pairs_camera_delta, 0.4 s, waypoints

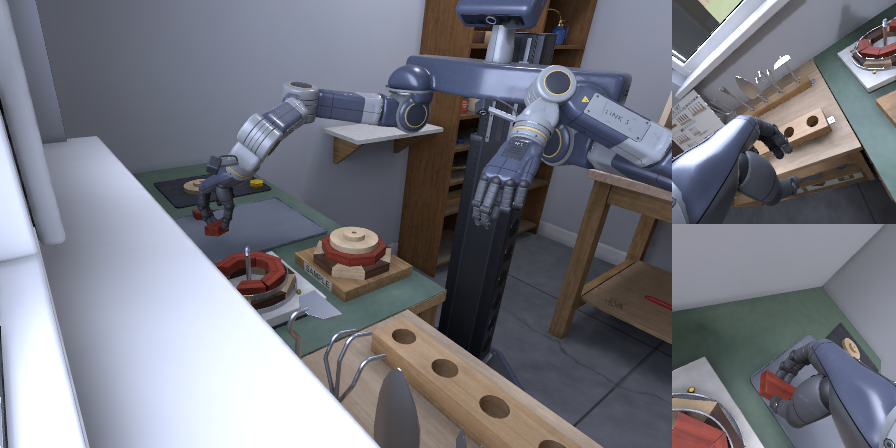R -261 -5 967, -4 91 42, -87 -24 44, 21, tips 15 29 124, 23 65 125, 9 66 125, -10 42 56, -22 42 51. L 272 -13 765, -4 91 42, 67 -29 69, 30, tips 15 -24 124, 24 -69 125, 7 -70 125, -10 -40 66, -22 -39 59. Base. Camera 533, 4 -91 -42

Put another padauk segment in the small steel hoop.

R: position x=+18 y=+34 z=-61 rotation rx=+0.8 ry=-23.4 rz=-10.6 grip=-15 thumb thumb_x=+5 thumb_y=+41 thumb_z=-20 index index_x=-2 index_y=-21 index_z=-8 middle middle_x=-3 middle_y=-23 middle_z=-11 ring ring_x=+0 ring_y=+0 ring_z=+0 little little_x=+0 little_y=+0 little_z=+0 | L: position x=+0 y=+0 z=+0 rotation rx=+0.0 ry=+0.0 rz=+0.1 grip=+1 thumb thumb_x=+0 thumb_y=+0 thumb_z=+0 ring ring_x=+0 ring_y=+0 ring_z=+0 little little_x=+1 little_y=+0 little_z=+0 | base forward=+0 left=+0 turn_left=+0.0
